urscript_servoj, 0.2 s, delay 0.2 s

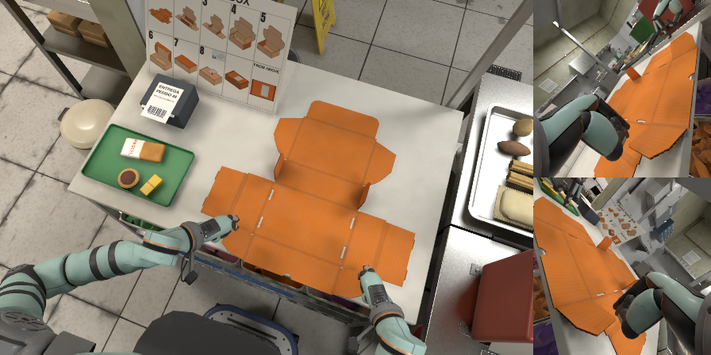R joints 2 68 -37 128 19 -37 57, 365 -233 66, 28 13 -95, 84 45 31, 0, tips 18 37 68, 14 42 105, 5 37 62. L joints 10 40 -43 127 26 -59 43, 368 87 68, 27 -17 -95, -76 56 -32, 0, tips 18 -37 67, 13 -48 107, 5 -37 62. Torso joints 353. Base. Camera 182 -89 978, 35 15 -93, 36 -93 -2
servoj([0.0346, 1.1788, -0.6530, 2.2392, 0.3289, -0.6400, 0.9914]) # right
rq_move(255) # right
set_thumb([0.018, 0.037, 0.068]) # right
set_index([0.014, 0.042, 0.105]) # right
set_middle([0.005, 0.037, 0.062]) # right
servoj([0.1676, 0.6903, -0.7437, 2.2163, 0.4522, -1.0216, 0.7569]) # left
rq_move(255) # left
set_thumb([0.018, -0.037, 0.067]) # left
set_index([0.013, -0.048, 0.107]) # left
set_middle([0.005, -0.037, 0.062]) # left
set_torso([0.353])
set_base([0.000, 0.000, 0.0000])

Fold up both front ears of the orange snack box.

servoj([0.0356, 1.1794, -0.6546, 2.2370, 0.3302, -0.6387, 0.9902]) # right
set_index([0.014, 0.040, 0.104]) # right
set_middle([0.005, 0.036, 0.063]) # right
servoj([0.1678, 0.6901, -0.7438, 2.2140, 0.4518, -1.0200, 0.7566]) # left
set_index([0.014, -0.041, 0.105]) # left
set_middle([0.005, -0.036, 0.063]) # left
set_torso([0.354])
